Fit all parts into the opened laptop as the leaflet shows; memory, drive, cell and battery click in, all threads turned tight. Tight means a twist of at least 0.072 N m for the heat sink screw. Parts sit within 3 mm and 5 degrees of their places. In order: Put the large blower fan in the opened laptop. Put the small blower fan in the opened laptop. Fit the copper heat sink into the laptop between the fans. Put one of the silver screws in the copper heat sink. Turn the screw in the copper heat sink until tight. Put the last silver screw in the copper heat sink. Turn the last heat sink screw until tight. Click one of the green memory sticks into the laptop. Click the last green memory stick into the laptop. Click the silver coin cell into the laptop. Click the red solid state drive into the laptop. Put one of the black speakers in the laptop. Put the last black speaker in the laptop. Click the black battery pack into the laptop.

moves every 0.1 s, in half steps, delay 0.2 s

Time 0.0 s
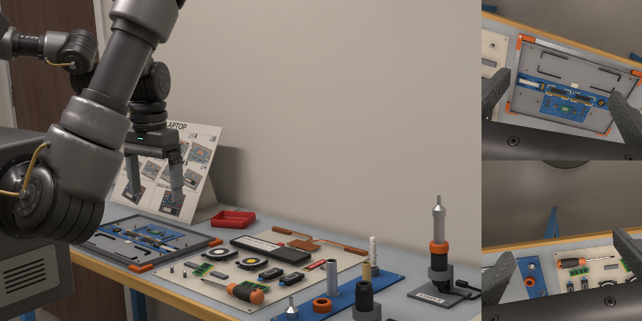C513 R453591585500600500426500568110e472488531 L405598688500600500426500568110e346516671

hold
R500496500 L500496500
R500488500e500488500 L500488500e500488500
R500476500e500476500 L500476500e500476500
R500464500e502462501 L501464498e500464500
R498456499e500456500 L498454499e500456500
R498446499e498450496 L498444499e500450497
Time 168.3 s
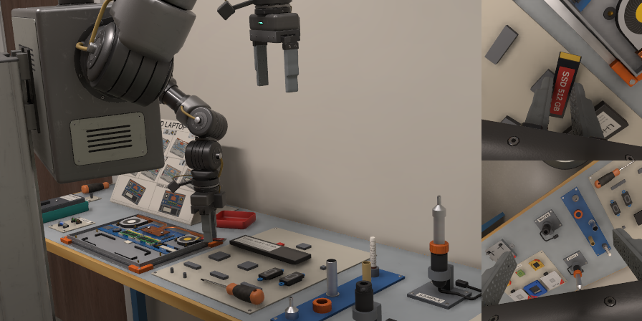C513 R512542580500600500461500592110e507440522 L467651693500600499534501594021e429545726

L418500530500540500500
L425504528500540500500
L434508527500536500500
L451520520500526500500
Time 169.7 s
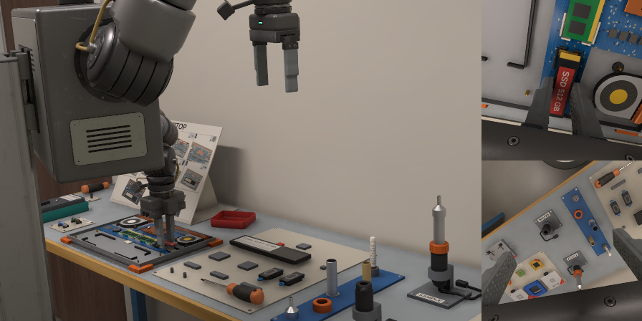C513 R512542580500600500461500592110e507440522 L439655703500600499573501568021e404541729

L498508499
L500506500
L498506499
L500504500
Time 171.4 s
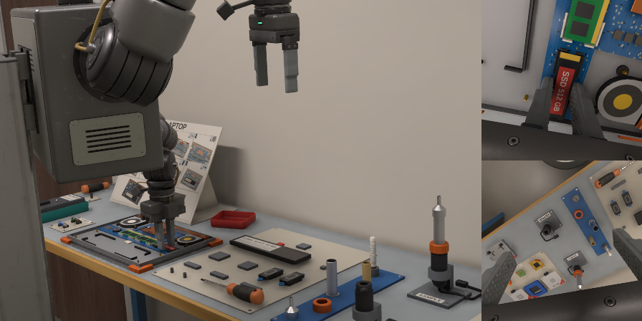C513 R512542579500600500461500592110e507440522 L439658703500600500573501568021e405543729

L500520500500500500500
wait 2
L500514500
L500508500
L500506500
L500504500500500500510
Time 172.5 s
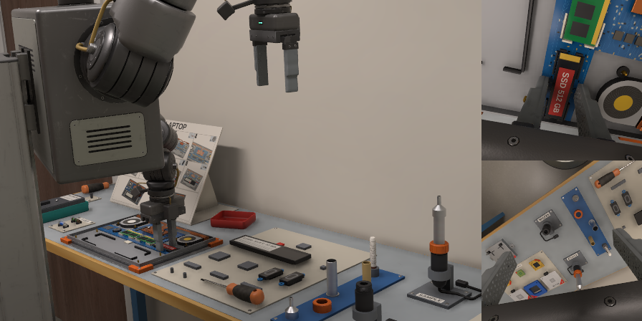C513 R512542580500600500461500592110e507440522 L439659703500600500573500568027e405543729

L501486498
L502474497e499482504
L513464490
L527460478
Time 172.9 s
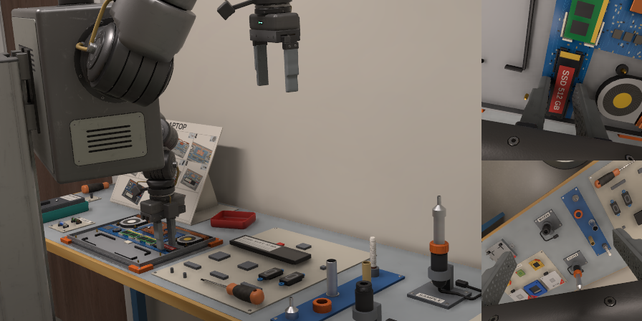C513 R512542580500600500461500592110e507440522 L439657703500600500573500568027e405543729

L553472455
L575488436500500500540
L589498425500502500540
L592500424500500500540e623526472
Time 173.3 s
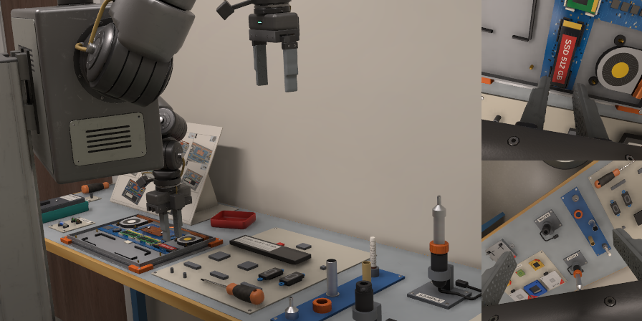C513 R512542580500600500461500592110e507440522 L447650697500600500573500568027e409541729

L589500425500500500529
L590500426
L589500425
L589500425
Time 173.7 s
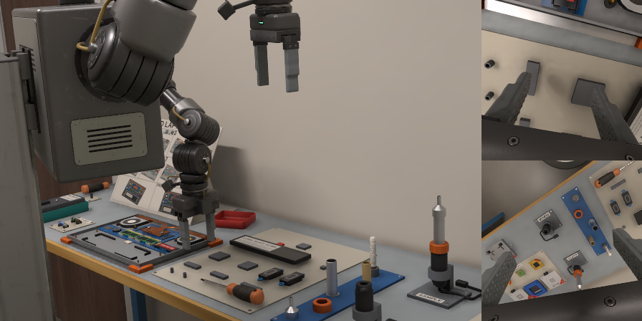C513 R512542580500600500461500592110e507440522 L465650682500600500573500568068e432546725

L590500423
L590500423e603508433
L589500425
L589500425
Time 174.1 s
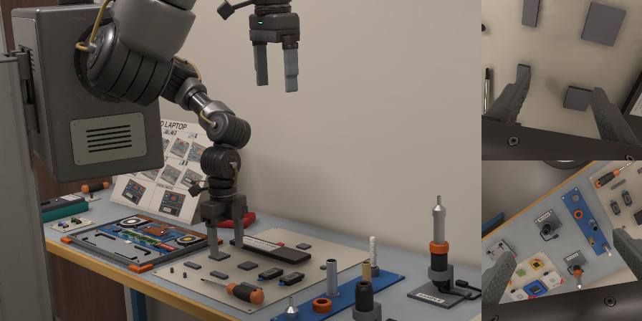C513 R512542580500600500461500592110e507440522 L483650667500600500573500568068e453550714

L586500428
L582500430
L563508448
L544514463
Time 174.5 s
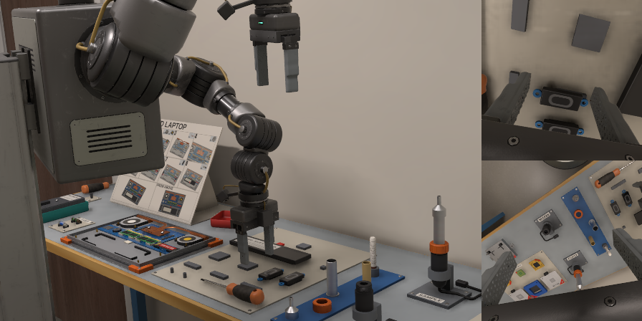C513 R512542580500600500461500592110e507440522 L500651652500600500573500568068e471552700

L521512483
hold
hold
hold
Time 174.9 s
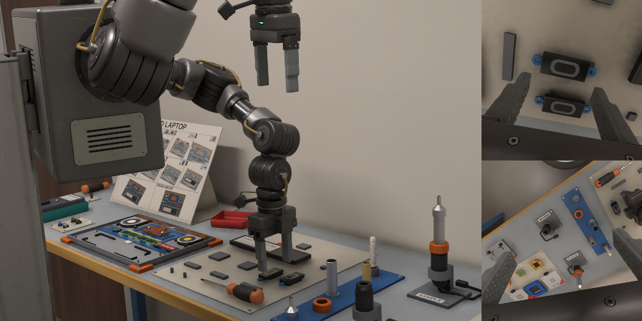C513 R512542580500600500461500592110e507440522 L508653646500600500573500568068e478554690

L500500500
L501508498
L500520500502500501500
L499528502
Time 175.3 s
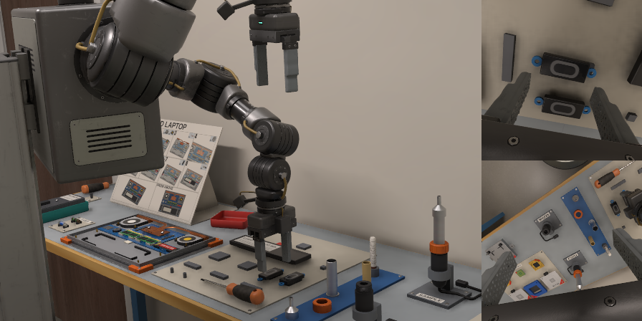C513 R512542580500600500461500592110e507440522 L508653646500600500573500568068e478554690

L499528502
L500520500
hold
hold
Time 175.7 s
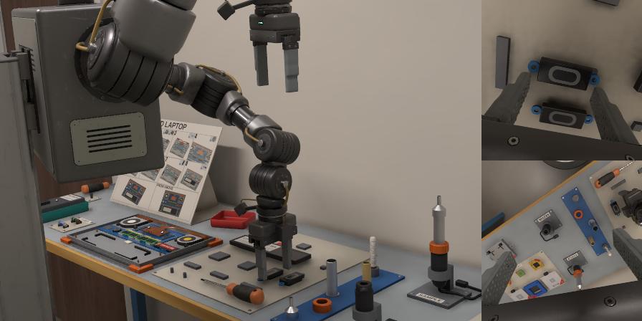C513 R512542580500600500461500592110e507440522 L508658646499600500573500568068e478557688

hold
L500500500500500500483
hold
hold
hold
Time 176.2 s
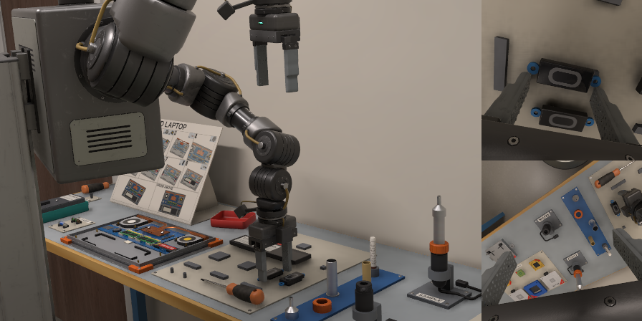C513 R512542580500600500461500592110e507440522 L508658646500600500573500568068e478558688

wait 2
L500488500500500500495
L500470500e507476508
L500456500
L500456500
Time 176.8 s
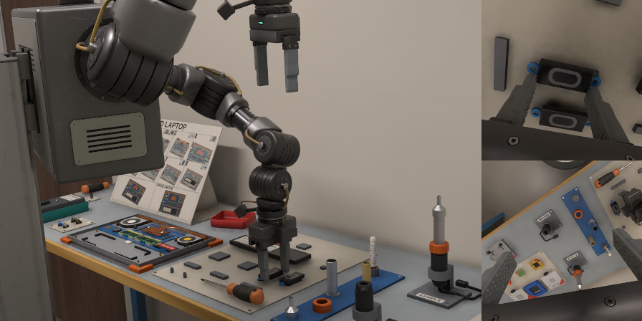C513 R512542580500600500461500592110e507440522 L508658646500600500573500568055e478557688

L498468499500500500500
hold
hold
hold
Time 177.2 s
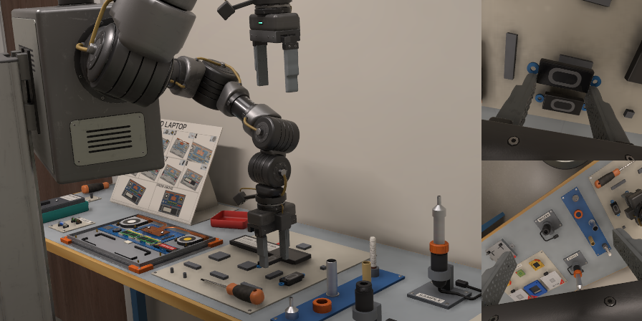C513 R512542580500600500461500592110e507440522 L508650646500600500573500568055e479552690

L482500514
L461500528
L436500547
L421500560
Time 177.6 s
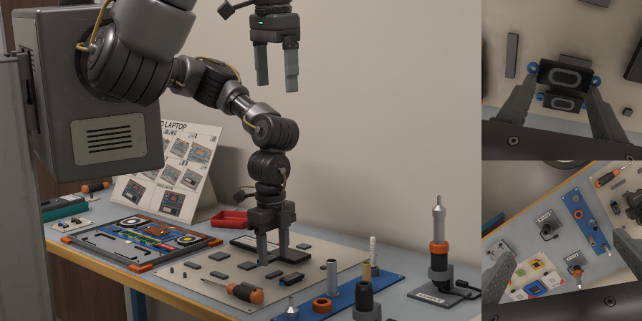C513 R512542580500600500461500592110e507440522 L507649646500600500573500568055e478552691

L409500569e427492575
L408500570e421488573
L409500569e417488567
L406500569
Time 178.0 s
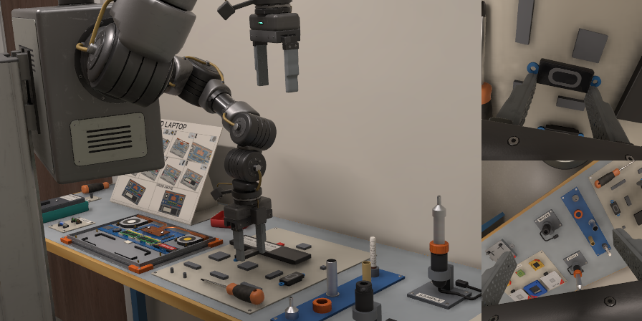C513 R512542580500600500461500592110e507440522 L492650657500600500573500568055e466551704

L406500569
L406500569
L406500569
L405500570
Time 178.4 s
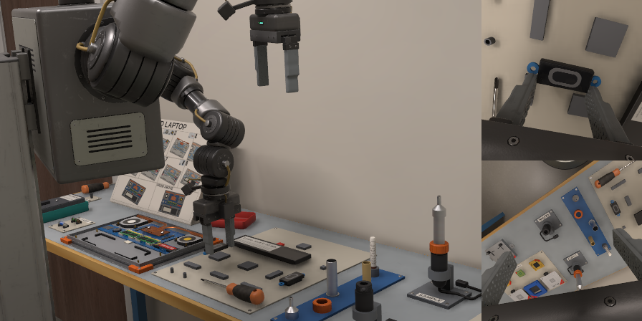C513 R512542580500600500461500592110e507440522 L474649671500600500573500568055e448549717

L408500570e380472541
L407500567e381472529
L407500567e382468522
L406500569
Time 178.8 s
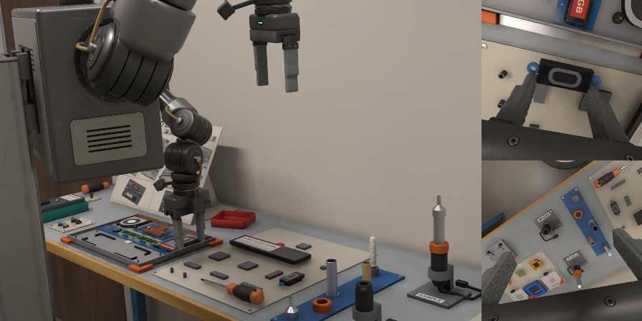C513 R512542580500600500461500592110e507440522 L455650685500600500573500568055e425545726

L408500570
L405500570
L405500570
L409500569
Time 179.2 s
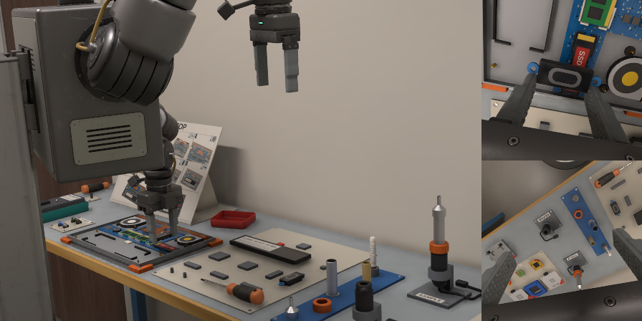C513 R512542580500600500461500592110e507440522 L437650699500600500573500568055e401539730

L406500569
L406500569
L408498570
L409498569
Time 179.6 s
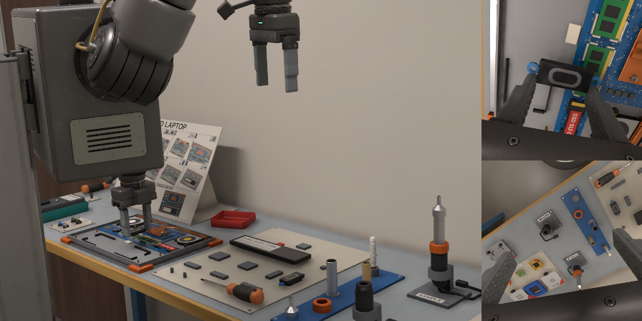C513 R512542580500600500461500592110e507440522 L418650712500600500573500568055e381532727

L406500569
L406500569
L410502567
L417506562500500500500
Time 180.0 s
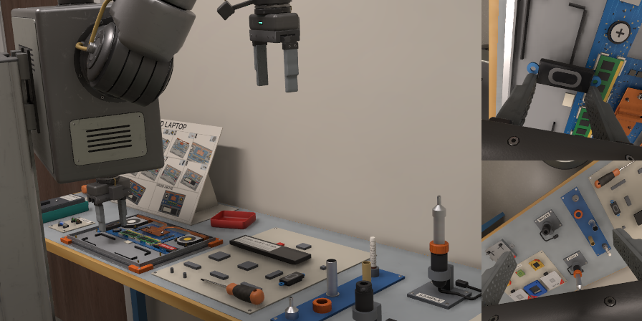C513 R512542580500600500461500592110e507440522 L399650726500600500573500568055e369525724

L437518545
L466528527
L487522510
L498508503
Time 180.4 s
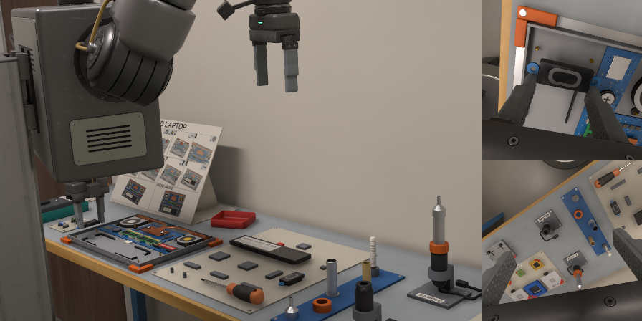C513 R512542580500600500461500592110e507440522 L383651738500600500573500568055e366523722

L498500499
hold
hold
hold
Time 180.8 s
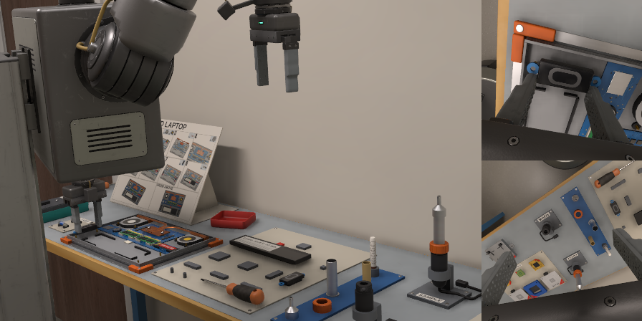C513 R512542580500600500461500592110e507440522 L381654740500600500573500568055e368525723

hold
L503504500498500499500
L503510500
L501510498
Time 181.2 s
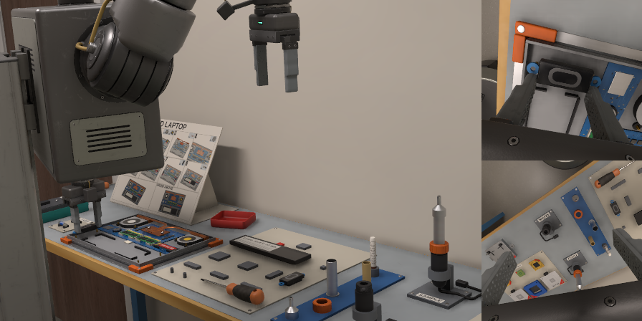C513 R512542580500600500461500592110e507440522 L381654740500600500573500568055e368525723

L500508500
L500508500
L500510500
L500510500
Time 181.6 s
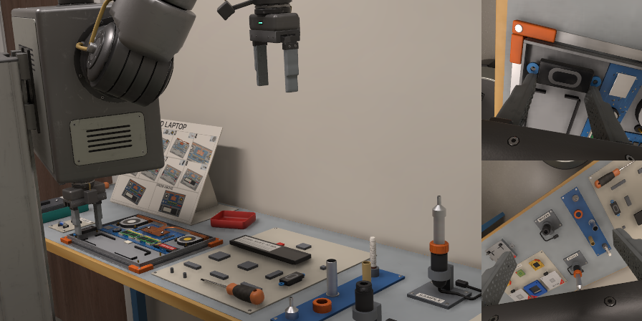C513 R512542580500600500461500592110e507440522 L381656740501600499573500568055e369527723

L500508500
L500506500
L500506500
hold
